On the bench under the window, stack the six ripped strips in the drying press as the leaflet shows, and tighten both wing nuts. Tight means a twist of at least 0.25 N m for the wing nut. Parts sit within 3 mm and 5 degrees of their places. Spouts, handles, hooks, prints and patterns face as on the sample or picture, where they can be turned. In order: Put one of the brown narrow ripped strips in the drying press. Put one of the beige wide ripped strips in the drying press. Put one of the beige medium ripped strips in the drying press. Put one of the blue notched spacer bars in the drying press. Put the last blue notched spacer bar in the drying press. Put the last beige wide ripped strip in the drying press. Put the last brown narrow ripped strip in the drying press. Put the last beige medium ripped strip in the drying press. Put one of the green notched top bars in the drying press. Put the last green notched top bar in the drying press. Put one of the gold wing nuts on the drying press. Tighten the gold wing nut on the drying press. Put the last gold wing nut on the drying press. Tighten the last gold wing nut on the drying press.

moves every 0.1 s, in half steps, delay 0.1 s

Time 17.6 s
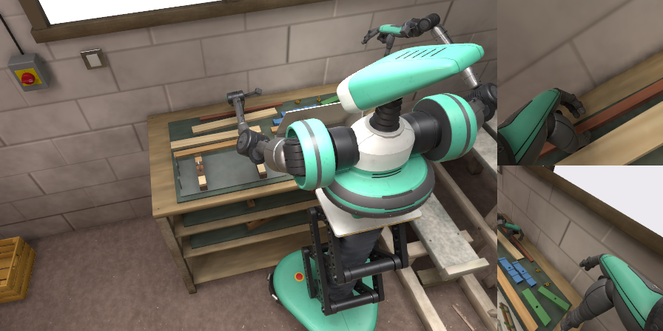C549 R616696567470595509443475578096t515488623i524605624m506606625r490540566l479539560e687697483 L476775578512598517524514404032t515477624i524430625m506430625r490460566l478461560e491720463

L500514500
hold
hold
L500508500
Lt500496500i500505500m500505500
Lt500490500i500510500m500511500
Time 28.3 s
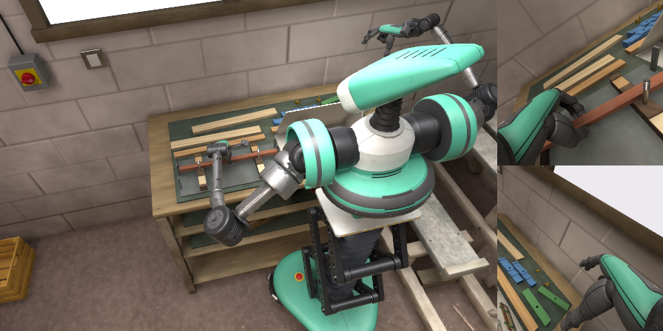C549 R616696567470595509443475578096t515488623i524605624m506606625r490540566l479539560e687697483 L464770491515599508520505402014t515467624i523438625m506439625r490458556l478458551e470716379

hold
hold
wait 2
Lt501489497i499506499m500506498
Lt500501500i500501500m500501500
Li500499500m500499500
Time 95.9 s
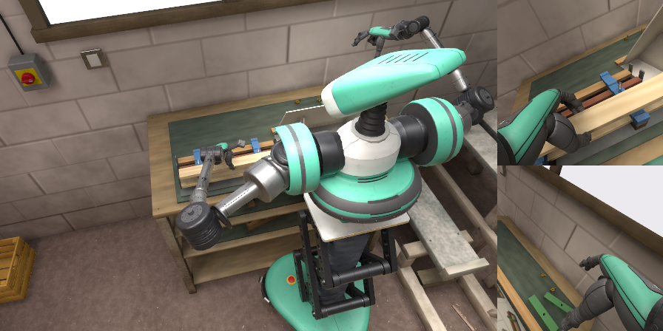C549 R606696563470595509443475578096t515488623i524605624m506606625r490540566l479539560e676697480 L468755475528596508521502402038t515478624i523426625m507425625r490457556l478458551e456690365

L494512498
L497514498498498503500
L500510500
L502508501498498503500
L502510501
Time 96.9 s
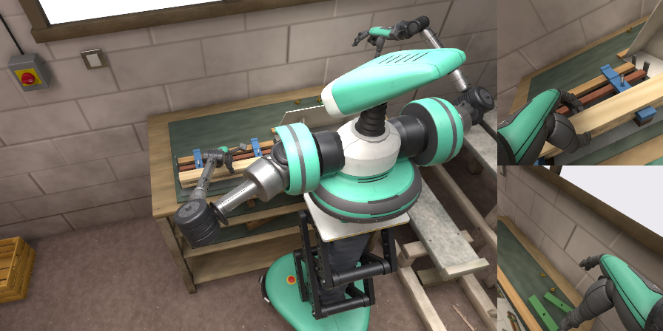C549 R606696563470595509443475578096t515488623i524605624m506606625r490540566l479539560e676697480 L467761475525597506522500403038t515478624i523426625m507425625r490457556l478458551e455690367

L502500491e500484497
L502502494
L500504500
hold
L499500502
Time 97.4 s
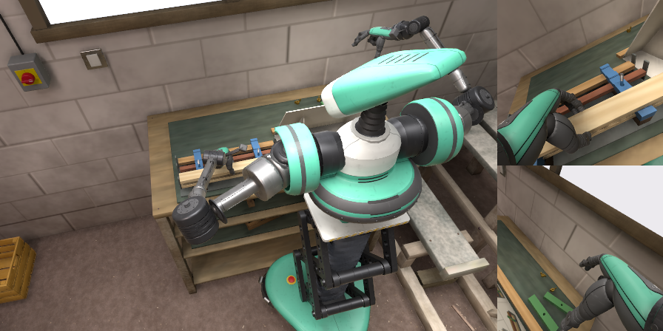C549 R606696563470595509443475578096t515488623i524605624m506606625r490540566l479539560e676697480 L468762474525597506522500403038t515478624i523426625m507425625r490457556l478458551e454688368

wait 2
L500500500t501488498i500507499m500505499
Lt500501500i500501500m500501500
Li500499500m500499500
Lt500501500i500498500m500498500
Lt500501500i500497500m500497500
Lt500502500i500497500m500497500
Lt500506500i500496500m500496500r500502504l500501503
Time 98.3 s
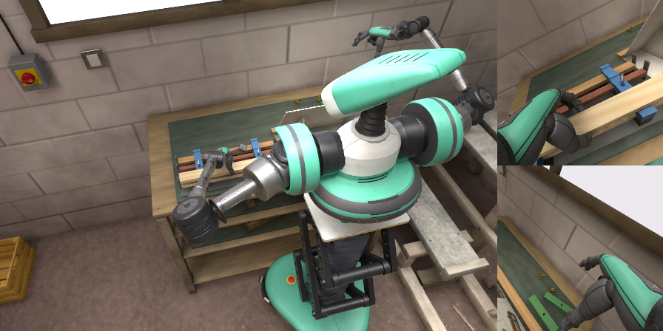C549 R606696563470595509443475578096t515488623i524605624m506606625r490540566l479539560e676697480 L468762475525597506522500403043t515481624i524424625m507423625r490457556l478458551e454688368

Lt500505500m500498500
Lr500502507l501502506
Lm499500500l500501504
Lr500500504l500500502
Lr500500502l500500502
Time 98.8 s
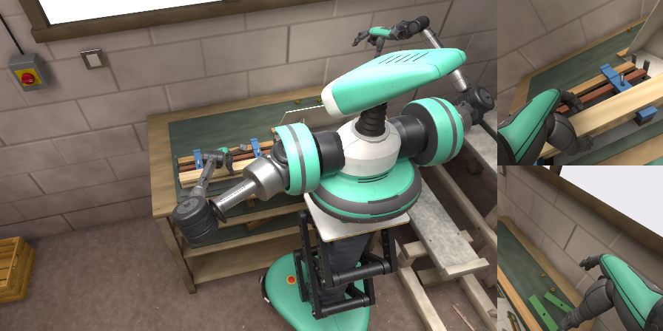C549 R606696563470595509443475578096t515488623i524605624m506606625r490540566l479539560e676697480 L468762475525597506522500403051t515486624i524420625m507420625r490459562l479460556e454688368

Lr500500502
Lr500500502
Ll500500502
hold
L500494500
L500488500
L502476501
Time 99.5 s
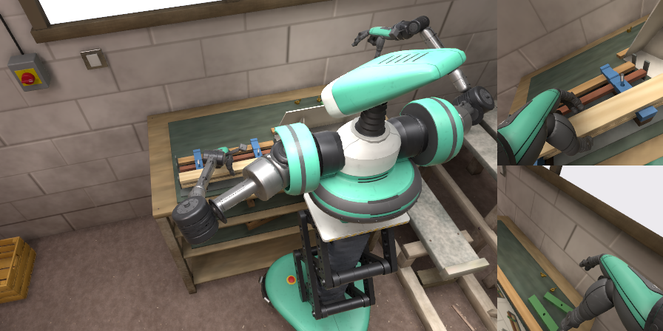C549 R606696563470595509443475578096t515488623i524605624m506606625r490540566l479539560e676697480 L468761475525597506522500403051t515486624i524420625m506420625r490459566l478460559e454688368

L503462502
L512446507497502500500
L525434513496504499500t500497500i500503500m500503500e498504503
L538422523494504498500t500495500i500505500m500505500
L547416530491504498500i500505500
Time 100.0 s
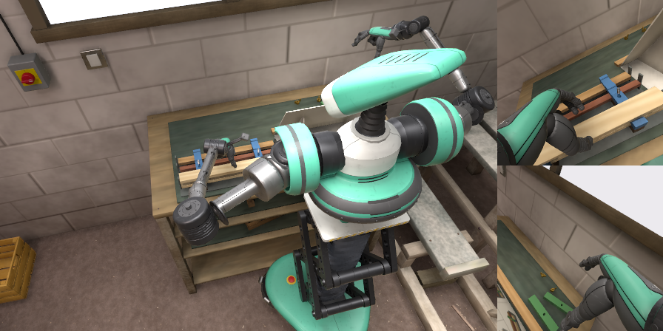C549 R606696563470595509443475578096t515488623i524605624m506606625r490540566l479539560e676697480 L471749476525597504521499402049t515485624i524421625m506422625r490459566l478460559e454687367

L557412535488506499500t500495500i500505500m500505500
L558408536488506499500t500496500i500505500m500505500
L558408536488506499500t500496500i500505500
L559408534490506497500t500499500i500501500m501500500
L559408534490506497500t501493499i500504499m500503499r500500499l501500499
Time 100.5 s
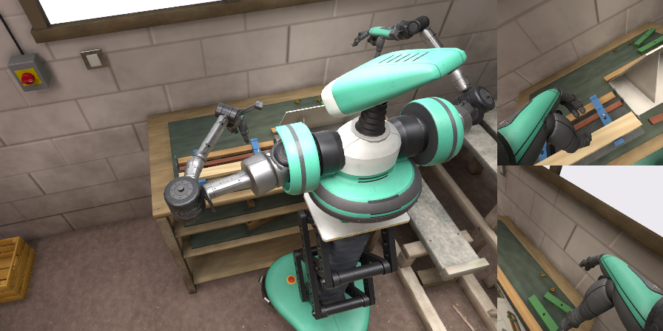C549 R606696563470595509443475578096t515488623i524605624m506606625r490540566l479539560e676697480 L485726484526596494517489402035t515479625i524429626m506429625r490459566l478460559e447685381

L559412534490504497500t500498500i500501500m500501500r500501501l501501500
L567426530490504497500t500495499i500503499m500503499r500501500
L576442522491504498500t500501500i500499500m500500501r500500501l500500501
L590466510t500501500
L599486501499502502500e506462576
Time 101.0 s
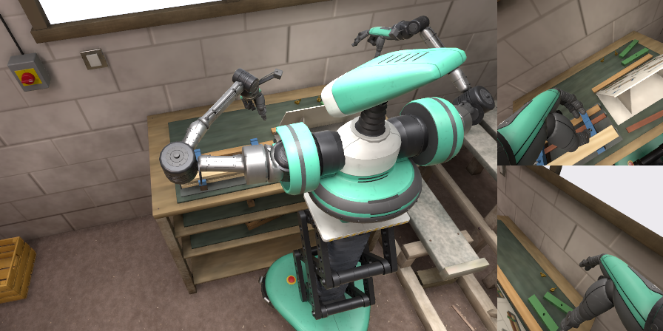C549 R606696563470595509443475578096t515488623i524605624m506606625r490540566l479539560e676697480 L502708491527595485513481403029t515475624i524431625m506430625r490460566l479461560e441676405

L608502493499500502500e510456577
L610506489e518458586
L613510489499500502500e527460597
L613512489502500501500e539458601
L610514489502500501500e551456603
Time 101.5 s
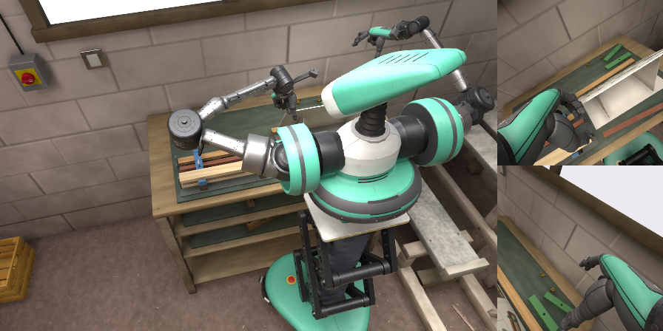C549 R606696563470595509443475578096t515488623i524605624m506606625r490540566l479539560e676697480 L530708489525595484513480403031t515476624i524430625m506430626r490459566l479461560e445666427

L607520490502500501500e561462602
L598532493503500502500e567470597
L586550494504498501500
L571570498507498500500
L559588501509500502500
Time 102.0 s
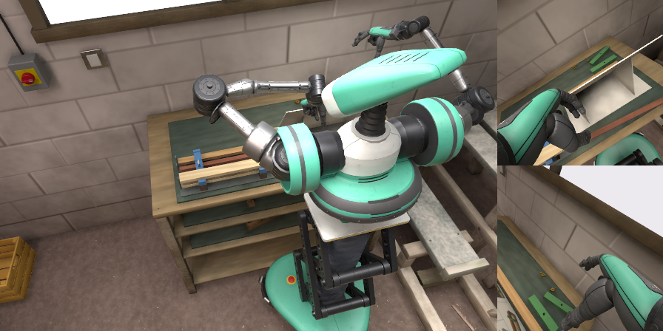C549 R606696563470595509443475578096t515488623i524605624m506606625r490540566l479539560e676697480 L555717488524596487514483402031t515476624i524430625m506430626r490459566l479461560e461657452

L552598501509500502500
L549600501510500500500e565536563
L548602503512500501500
L548602503512500501500
L548602503510500503500
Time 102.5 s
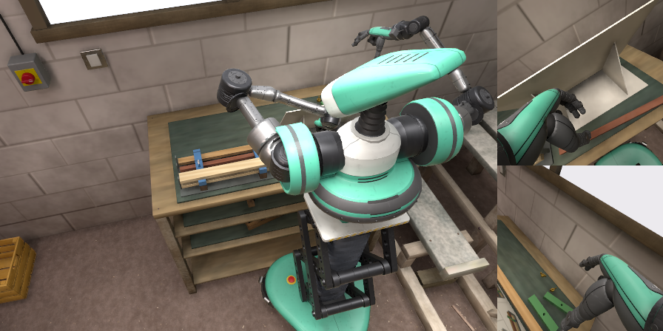C549 R606696563470595509443475578096t515488623i524605624m506606625r490540566l479539560e676697480 L568742488522597495514491401031t515476624i524430625m506430626r490459566l479461560e478665470

L546602505510500503500
L542594504510500503500e554598525
L538580503509500502500e533608509
L526558502507500500500e518588499
L514536501e511554496
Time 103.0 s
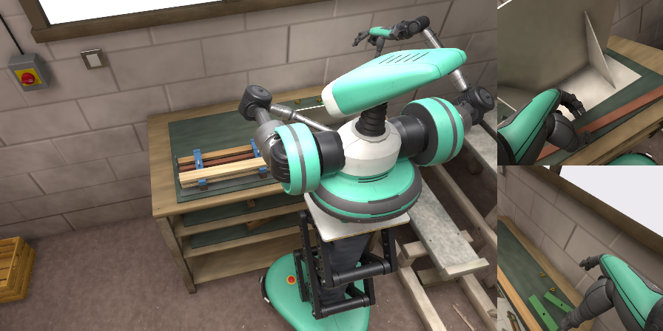C549 R606696563470595509443475578096t515488623i524605624m506606625r490540566l479539560e676697480 L579765489521598502513499401031t515476624i524430625m506430626r490459566l479461560e493686478

L506516499e502526497
hold
L499500502
hold
hold
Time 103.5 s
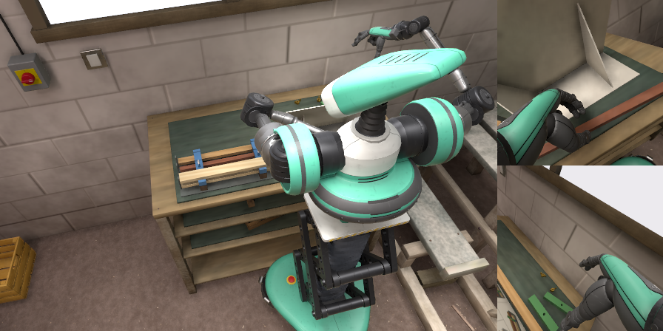C549 R606696563470595509443475578096t515488623i524605624m506606625r490540566l479539560e676697480 L581768490521598503513500401031t515476624i524430625m506430626r490459566l479461560e495694478

hold
L503508500e500512497
L504516501501500498500e498526493
L504524501e494542488
L503530502e494548485
L503530502e494544485
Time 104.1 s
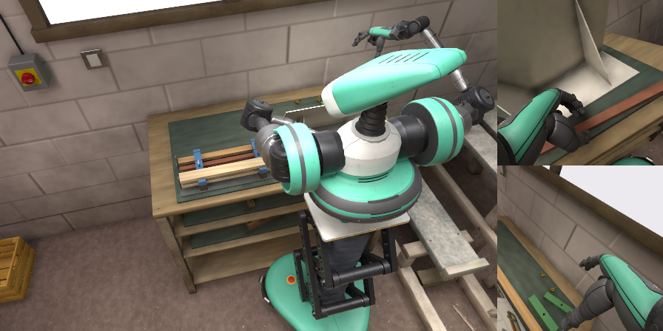C549 R606696563470595509443475578096t515488623i524605624m506606625r490540566l479539560e676697480 L581772490521598504514501401031t515476624i524430625m506430626r490459566l479461560e494698477

L502526501e497534488
L501518498e499522492
L500514497
hold
hold
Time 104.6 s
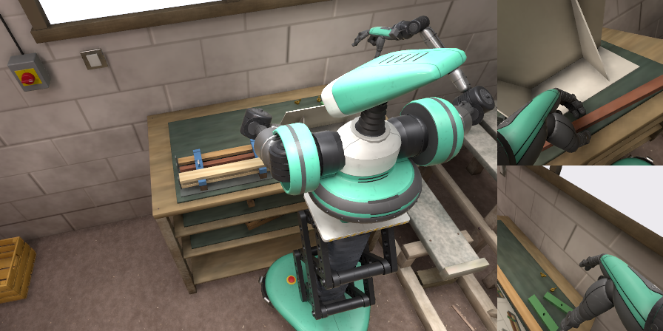C549 R606696563470595509443475578096t515488623i524605624m506606625r490540566l479539560e676697480 L582777490521598504514501401031t515476624i524430625m506430625r490459566l479461560e494706474

hold
L500502500500500500500t500495500i500504500m500505500
Lt500489500i500510500m500511500
Li500511500
Lt500495499i500502500m500504499r500500499l500500499
Lt501488496i499504498m499506497r500500497l500500497
Lt502479492i498508496m499510495l501500497
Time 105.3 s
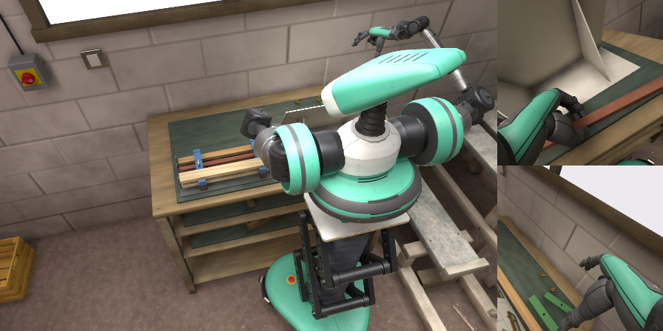C549 R606696563470595509443475578096t515488623i524605624m506606625r490540566l479539560e676697480 L582777491521598505514502401017t515469625i524437626m507437626r490459566l479461560e494706474

Lt502479492i498511496r500500497
Lm499512496r500500497l501499498
Ll500500498
Lr500500497l500500498
Lm500511495r500500497l500500498
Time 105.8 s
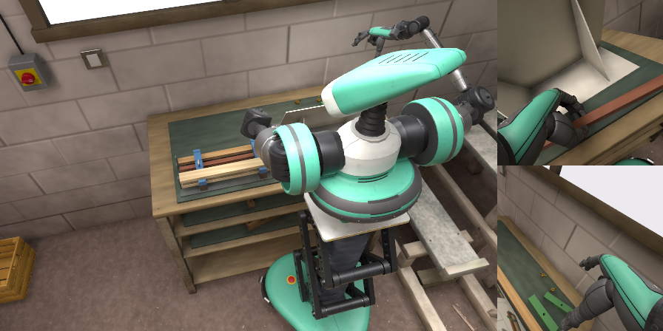C549 R606696563470595509443475578096t515488623i524605624m506606625r490540566l479539560e676697480 L582777490521598504513501401014t515466623i523437625m506437625r490459562l479460556e494706474

hold
L498498496r500499497l500499498
L498490496
L498474496t502484494i499509497m499509496l500499498
L496460495t501487496i499507498m499507497r499499498l500499498
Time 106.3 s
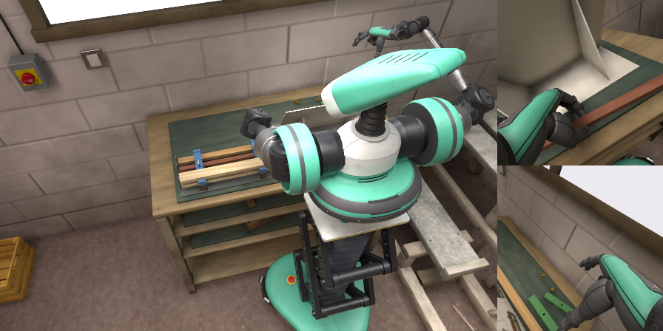C549 R606696563470595509443475578096t515488623i524605624m506606625r490540566l479539560e676697480 L582776490521598504513501401014t515466623i523437625m506437625r490459558l479459553e493706474

L488444493499498502500e486472505
L478430493496498502500t501485495i499509498m500508497l500499499e479460505
L464416495494496505500t502482493i499510497m500509496r500499499e466452502
L452408497492494507500t502479493i499511497m500510496e458448496
L444402498491494508500r500499500e453446490
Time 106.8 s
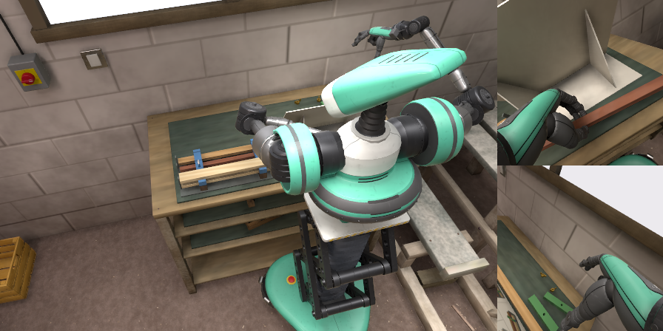C549 R606696563470595509443475578096t515488623i524605624m506606625r490540566l479539560e676697480 L577762488520598502515499401015t515467623i524438625m506437625r490458556l478458551e488698475

L441400499491494508500e449444485
L441400499490494510500t502480492e450442483
L441398499490494510500
L441398499491494508500
L441400499491494508500
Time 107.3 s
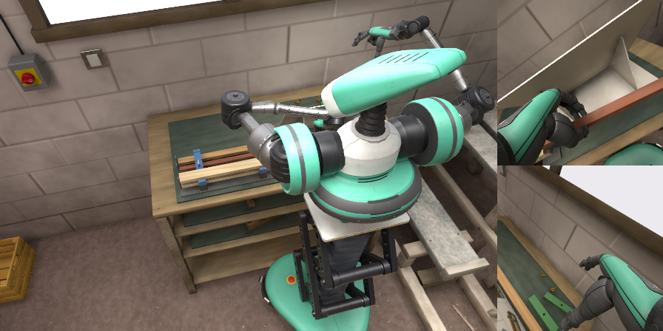C549 R606696563470595509443475578096t515488623i524605624m506606625r490540566l479539560e676697480 L562737488513599496521493402014t515466624i524437625m506437625r490457556l478458551e476684471

L440400500491494508500e461444469
L439402502488494509500e459428462
L432418502490494507500e454436451
Re499498502 L424438501489496504500e445466439
L412468502492500501500e432500424
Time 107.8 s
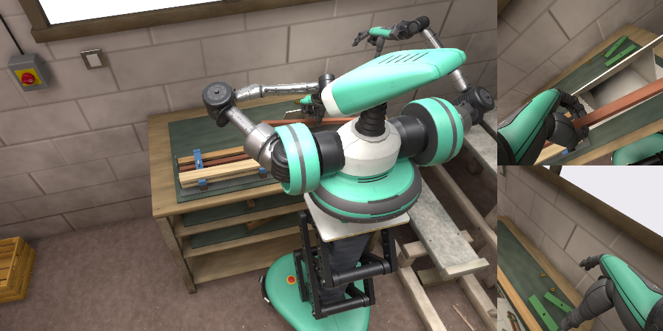C549 R606696563470595509443475578096t515488623i524605624m506606625r490540566l479539560e676697480 L547713487507599489527487404014t515466623i524437625m506437625r490457556l478458551e465670462

L401494506491502498500e426518408
L392516507491504496500
L388526507491504496500
L388530507491504496500
L391532506494504495500
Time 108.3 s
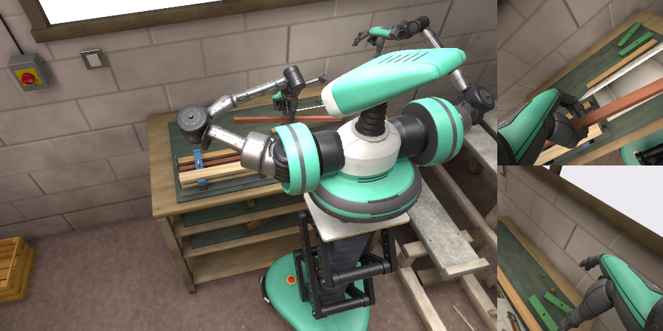C549 R606696563470595509443475578096t515488623i524605624m506606625r490540566l479539560e676697480 L522712488508598481525479405014t515466623i524437625m506437625r490457556l478458551e447674437

L395540507498502496500
L399550505504502495500
L408562504509502494500
L413572503515500494500
L416578502519500494500
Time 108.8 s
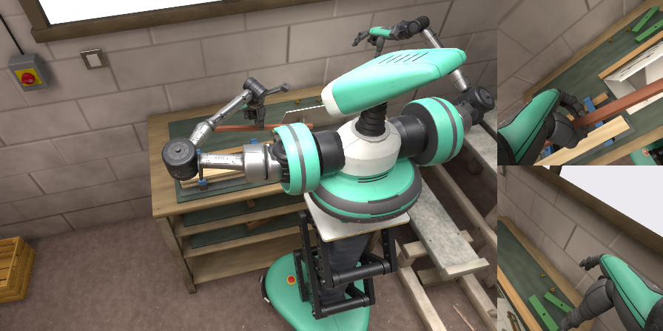C549 R606696563470595509443475578096t515488623i524605624m506606625r490540566l479539560e676697480 L495724490512597480521478405014t515466623i524437625m506437625r490457556l478458551e441680409

L419582502522500494500
L422584502523500492500
L422582502522498491500
L428576504519498494500t503481493i498511496
L438566504516498495500
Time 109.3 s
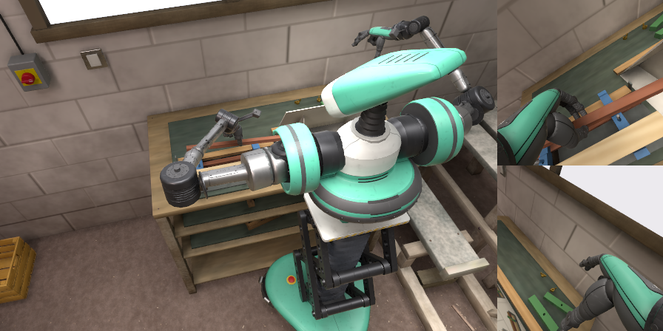C549 R606696563470595509443475578096t515488623i524605624m506606625r490540566l479539560e676697480 L475744491518598497520493402014t515466623i524437625m506437625r490457556l478458551e444679389

L456548502512500497500
L473528500510500497500
L487512500
Lt501487496i498508497m500507498
hold
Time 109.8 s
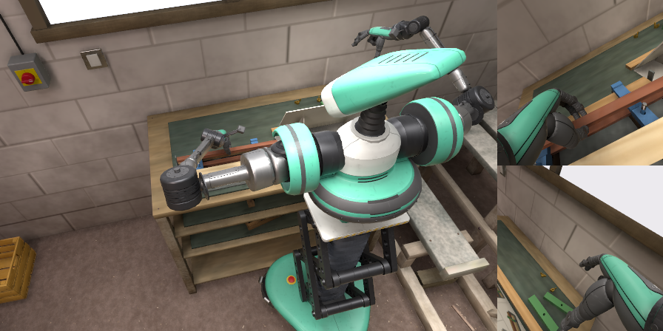C549 R606696563470595509443475578096t515488623i524605624m506606625r490540566l479539560e676697480 L464755492521598506520502402014t515467623i524438625m506437625r490457556l478458551e445679387

hold
hold
hold
L502498501
hold
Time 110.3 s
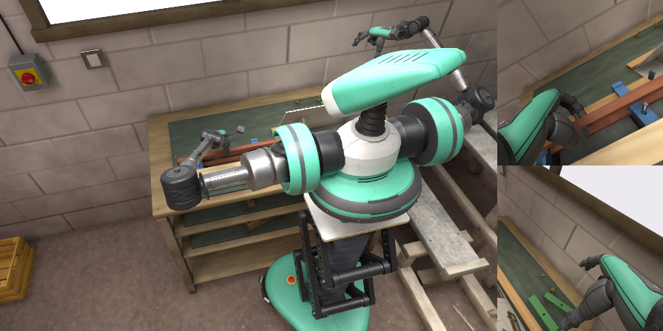C549 R606696563470595509443475578096t515488623i524605624m506606625r490540566l479539560e676697480 L464755492521598506520502402015t515467624i523438625m507438625r490457556l478458551e445679387

L502498501
hold
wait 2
L498506499
L497512498499498502500
L498514499498498503500
